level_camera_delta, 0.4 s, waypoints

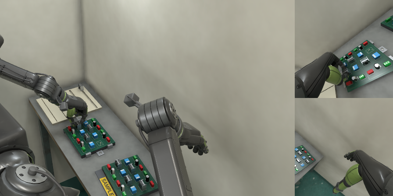R 111 631 616, 0 100 0, 74 0 68, 96, tips 15 -12 123, 21 106 124, 4 106 125, -13 107 122, -28 104 102. L -219 895 1035, 0 100 -1, -81 -1 -58, 4, tips 15 -33 124, 16 -59 125, 7 -45 63, -10 -42 56, -22 -42 51. Base. Camera 940, 3 59 81, 100 -6 0

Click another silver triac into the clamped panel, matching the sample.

R500500500 L499500500500500500496t501485495i502515494m500500500r500500500l500500500 B500500500
